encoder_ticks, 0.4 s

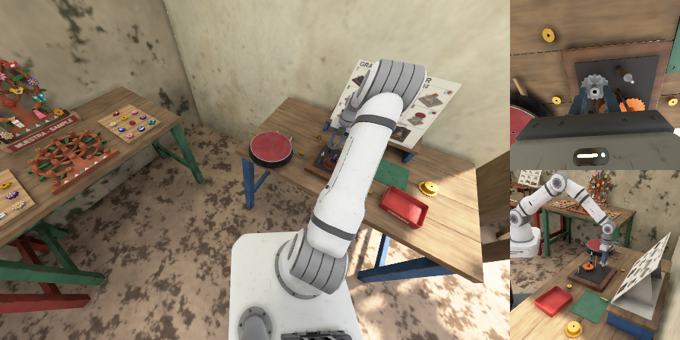R joints 28 45 85 0 50 9, 605 -287 112, 0 0 -100, -60 -80 0, 30. Torso joints 539. Base. Camera -3 147 741, 58 -2 -81, -4 -100 0
2365,2560,3018,2050,2617,2149,30,539,0,0,2048

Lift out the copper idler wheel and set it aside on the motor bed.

2375,2491,3029,2050,2675,2140,30,539,0,0,2048
